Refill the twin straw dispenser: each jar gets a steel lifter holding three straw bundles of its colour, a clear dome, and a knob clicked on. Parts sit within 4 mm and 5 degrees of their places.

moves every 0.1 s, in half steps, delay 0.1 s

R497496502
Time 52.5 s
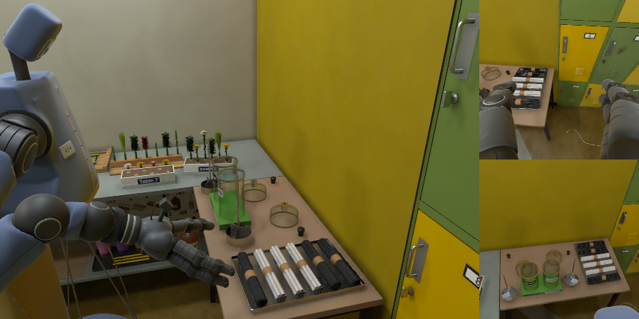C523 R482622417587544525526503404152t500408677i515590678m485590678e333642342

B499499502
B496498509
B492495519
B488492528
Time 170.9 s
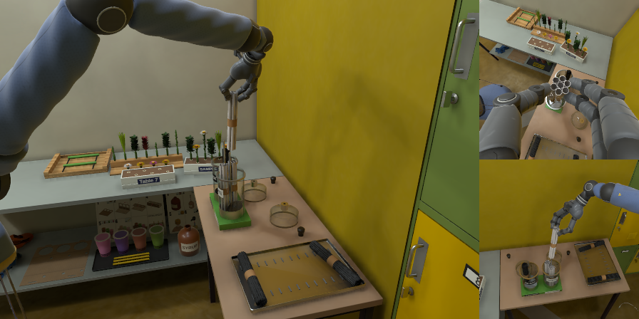C523 R491570570468577555586499551025t500476676i515526678m485521677e429493436

R491494496489528493500
R493496497489528493500
R493496497491524494500
R495496496495516496500
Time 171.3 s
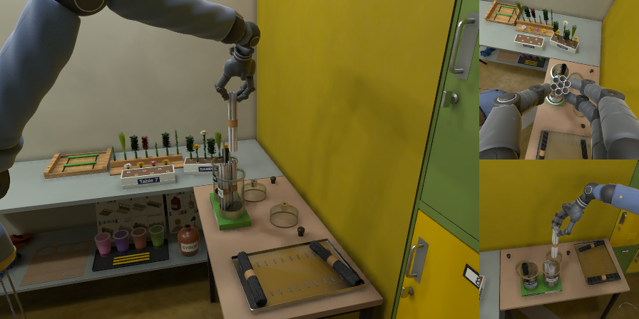C523 R490569570481582554594499534025t500476676i515526678m485521677e420484438

R496496498496510498500
hold
hold
hold
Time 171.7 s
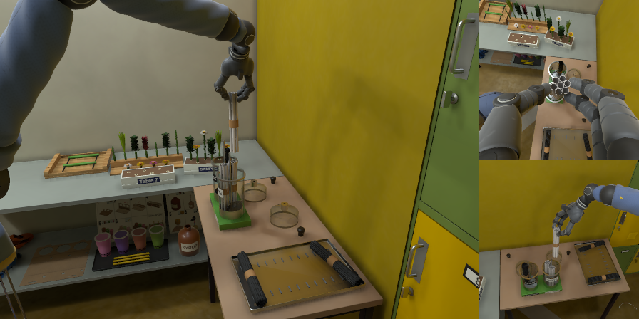C523 R490570570486584553596499528025t500476676i515526678m485521677e417481439

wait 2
R493494497
hold
R496494498
Rt500511496i500486495m500496499
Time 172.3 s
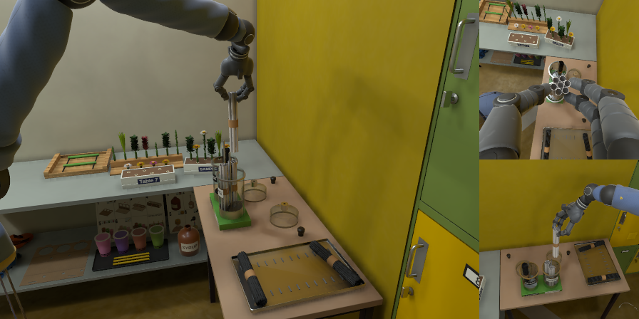C523 R490569570486584553596499528025t500476676i515526678m485521677e416481438

hold
hold
R497504499500496500500
R497516499502492499500
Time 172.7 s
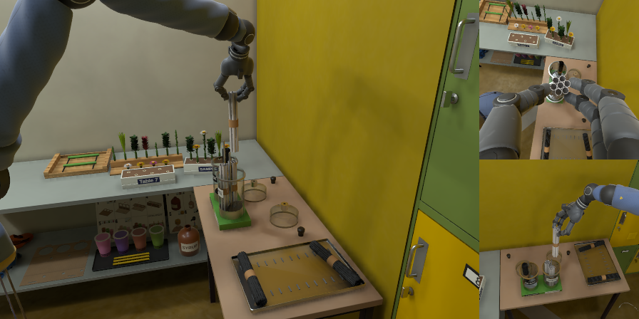C523 R490569570486584553596499528025t500475676i515526678m485521677e416481438

R497534499502492499500
R497548499500494500500
R499568498500494500500
R496584498
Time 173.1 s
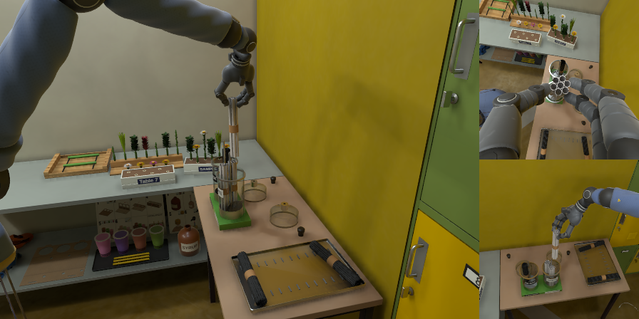C523 R490576570483583552594498533025t500475676i515526678m485521677e419483440

R496596498e542538511
R496598498e543540513
R496602498e543542520
R496600498e541540524
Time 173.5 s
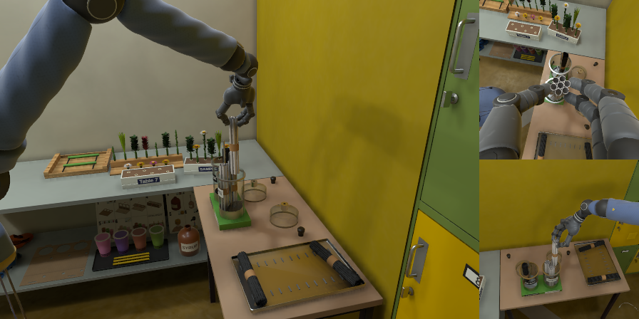C523 R490596570482583552594499535025t500475676i515526678m485521677e426489442

R494600499e542542526
R496598498e542544526
R496598498e543548527
R497594499e541548529
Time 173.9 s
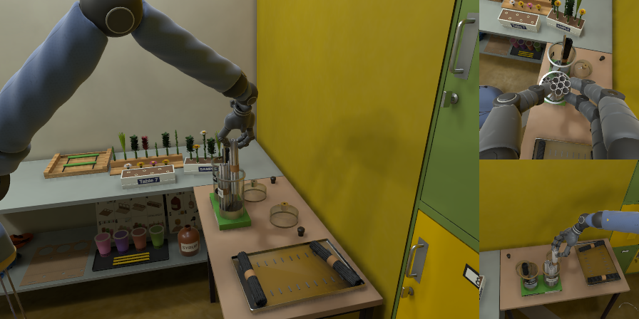C523 R490618570482583552594499535025t500475676i515526678m485521677e432496447

R497582499
R496566498
R496548498
R496534498
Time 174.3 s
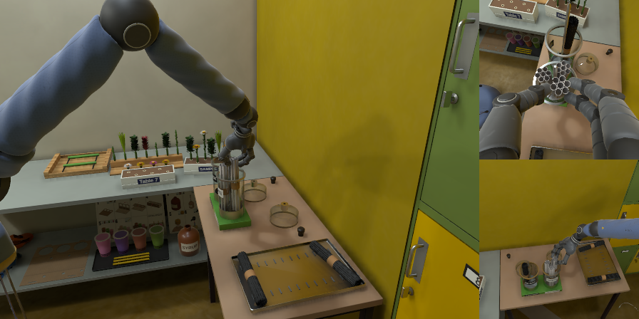C523 R490637570482583552594499535025t500475676i515526678m485521677e439503451

R496520498
R497510499t500509497i500490497m500497500
Rt500503499i500496499m500499500
Rt500499500i500501500m500501500
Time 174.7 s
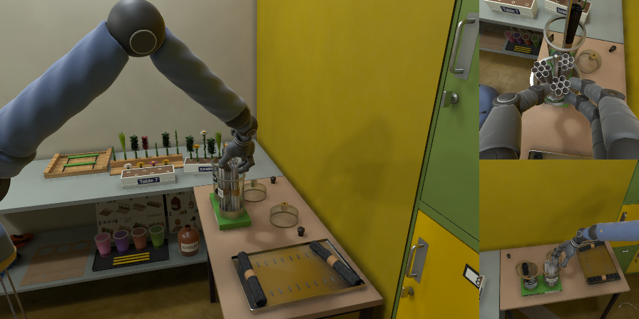C523 R490643570482583552594498534025t500475676i515526678m485521677e441506453

Rt500498500i500502500m500502500
Rt500497500i500503500m500504500
Rt500496500i500504500m500505500
hold
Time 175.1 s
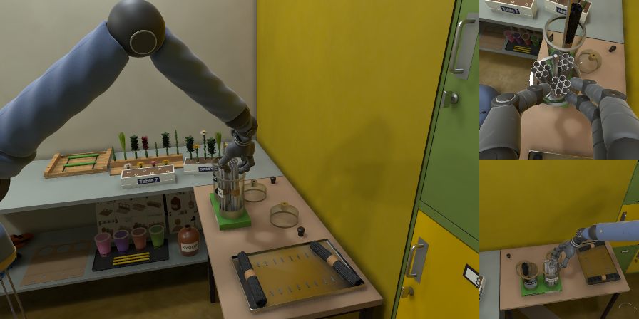C523 R490643570482583552594498534030t500473676i515529678m485523678e441506453

Ri500501500m500505500
Rt500499500i500499500m500505500
hold
Rm500505501
hold
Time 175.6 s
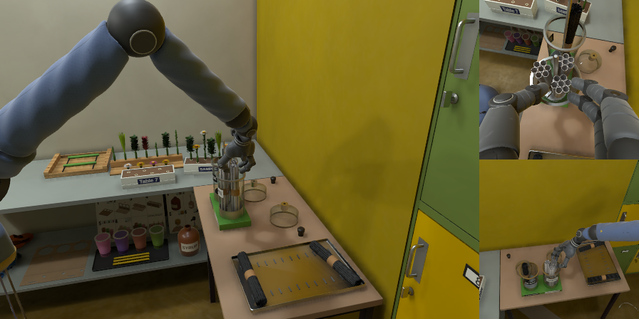C523 R490643570482583552594498534037t500469677i515530678m485527677e441506453

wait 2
R499494498m500505501
R499492498
R496490498
R494486499t500499500m500500501
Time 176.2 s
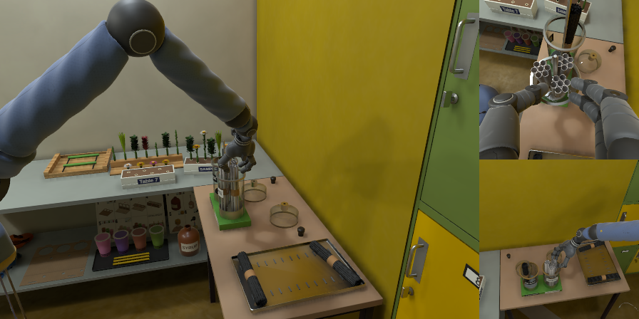C523 R491642570482583552594498534038t500469677i515530678m485531678e441506453

R496478500m500498500
R497470499m500498500
R497466499
R496468498
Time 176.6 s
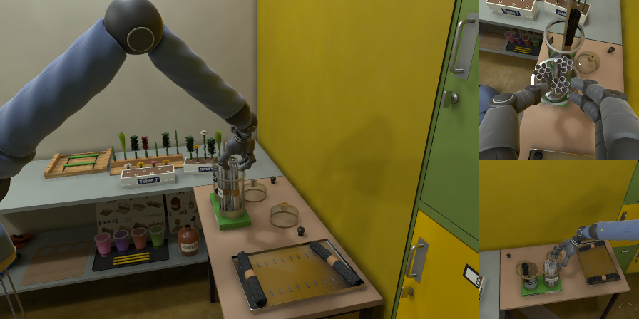C523 R490639570482583552594498534039t500469677i515530678m485531678e439504452

R497472499
R497482499
R497492499500498500500
hold
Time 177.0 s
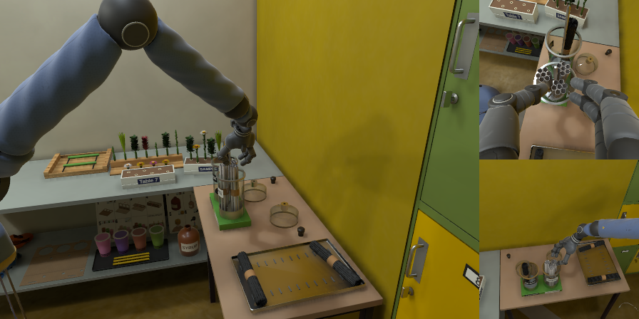C523 R490634570482583552594498534039t500469677i515530678m485530678e438502451

R497496499
hold
hold
R499492491498506504500
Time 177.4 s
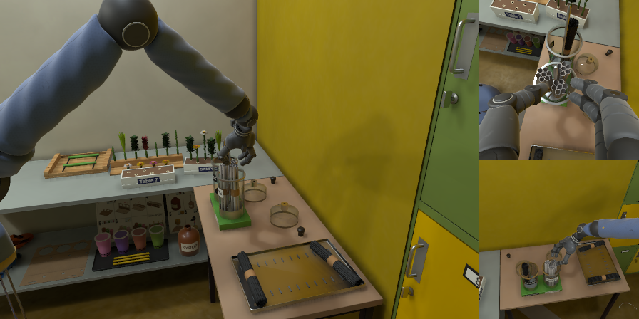C523 R490634570482583552594498535039t500469677i515530678m485530678e438502451

R502490480496514509500t500501500i500499500m500499500
R505492466493522516500
R508498453490532522500
R513506440485540528500
